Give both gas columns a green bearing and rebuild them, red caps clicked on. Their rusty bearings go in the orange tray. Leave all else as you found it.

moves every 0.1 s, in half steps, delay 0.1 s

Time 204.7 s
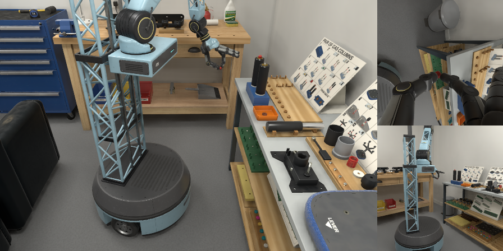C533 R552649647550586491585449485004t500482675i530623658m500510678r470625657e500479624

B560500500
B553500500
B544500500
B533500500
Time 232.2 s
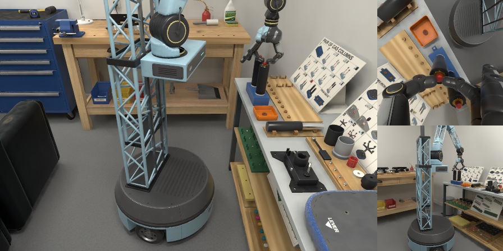C533 R594616570500600500416500555011t500481659i530604673m500515661r470595676e522456571

Rt500498500i500502499m500503500r500502499
Rt500494500i500503498m500506500r500504498
Rt500494499i500509494r500516491
Rt500497499i500509494r500520489
Rt500500499i500509494r500519488
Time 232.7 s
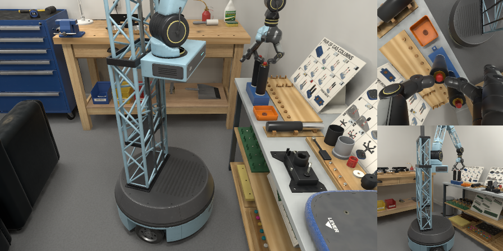C533 R594616570500600500416500555021t500475658i530611668m500520661r470609669e522455571

Ri500507495r500514490
Ri500505496r500505495
Ri500505496r500505496
Ri500507494r500505496
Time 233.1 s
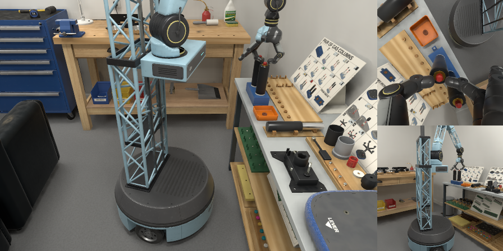C533 R594616570500600500416500555021t500476657i530617663m500521661r470618663e522455571

Ri500507494
R500490500t500497500m500504499r500505496
R500472500t500494500i500503497m500507499
R492446499t500490501m500510500
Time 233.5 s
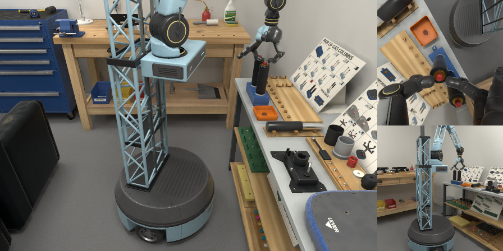C533 R594613570500600500416500555026t500474657i530624658m500524660r470623658e520455570

R476422499t500489501m500511501
R469422499t500488506i500503497m500511506
R472442500t500488511m500512511
R483470501t500488515m500512514
